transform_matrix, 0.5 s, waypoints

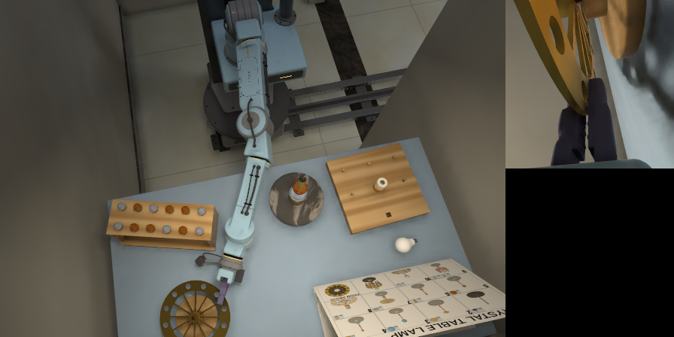R 938 -247 803, 88 -46 -14, -13 6 -99, 4. Base. Camera 996 -148 1947, -35 6 -94, 21 98 -2
matrix: -0.464 -0.131 0.876 0.938 -0.886 0.061 -0.460 -0.247 0.007 -0.990 -0.144 0.803; gripper: 0.004
base: 0.000 0.000 0.000

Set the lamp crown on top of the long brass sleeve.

matrix: -0.565 -0.069 0.822 0.922 -0.824 0.104 -0.557 -0.205 -0.047 -0.992 -0.116 0.984; gripper: 0.000
